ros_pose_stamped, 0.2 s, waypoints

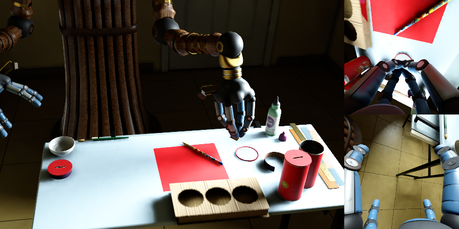R 515 -296 7, 25 63 -74, 88 -47 -10, 195, tips 0 -110 179, 109 0 179, 0 109 179, -109 0 179. L 813 433 82, 35 9 -93, -53 -80 -28, 3, tips 0 12 180, 10 1 180, -1 -11 180, -12 -1 179. Camera 1900 33 904, -82 14 -56, 15 99 3
right_pose: {position: {x: 0.5154, y: -0.2956, z: 0.0067}, orientation: {x: -0.810, y: -0.462, z: -0.282, w: 0.225}}
right_gripper: {position: 0.1954}
right_thumb: {thumb_x: 0.0000, thumb_y: -0.1096, thumb_z: 0.1789}
right_index: {index_x: 0.1094, index_y: 0.0000, index_z: 0.1790}
right_middle: {middle_x: 0.0000, middle_y: 0.1094, middle_z: 0.1790}
right_ring: {ring_x: -0.1094, ring_y: 0.0000, ring_z: 0.1790}
left_pose: {position: {x: 0.8134, y: 0.4326, z: 0.0818}, orientation: {x: -0.936, y: 0.300, z: -0.157, w: 0.098}}
left_gripper: {position: 0.0029}
left_thumb: {thumb_x: 0.0000, thumb_y: 0.0117, thumb_z: 0.1795}
left_index: {index_x: 0.0102, index_y: 0.0010, index_z: 0.1803}
left_middle: {middle_x: -0.0015, middle_y: -0.0108, middle_z: 0.1804}
left_ring: {ring_x: -0.0120, ring_y: -0.0011, ring_z: 0.1791}

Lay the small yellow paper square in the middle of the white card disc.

right_pose: {position: {x: 0.5154, y: -0.2954, z: 0.0066}, orientation: {x: -0.810, y: -0.463, z: -0.283, w: 0.225}}
left_pose: {position: {x: 0.8106, y: 0.4636, z: 0.0746}, orientation: {x: -0.940, y: 0.294, z: -0.143, w: 0.097}}
left_gripper: {position: 0.0000}
left_thumb: {thumb_x: 0.0000, thumb_y: -0.0004, thumb_z: 0.1727}
left_index: {index_x: -0.0080, index_y: -0.0001, index_z: 0.1692}
left_middle: {middle_x: -0.0002, middle_y: 0.0077, middle_z: 0.1691}
left_ring: {ring_x: 0.0038, ring_y: -0.0001, ring_z: 0.1699}
